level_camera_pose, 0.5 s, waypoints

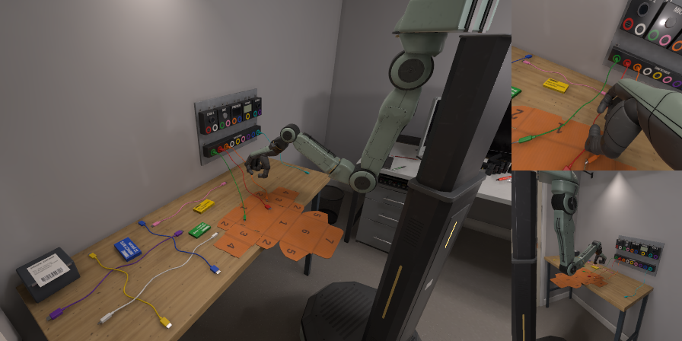R -2 555 1040, -17 96 -20, -76 0 66, 16, tips 22 32 129, 23 81 130, 8 52 89, -14 48 79. Base. Camera 689, 0 45 89, 100 0 0
R499639510483596480424500566016t500500500i500500500m500500500r500500500 B500500500

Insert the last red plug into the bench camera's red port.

R507654502497598478401500514016i500500501
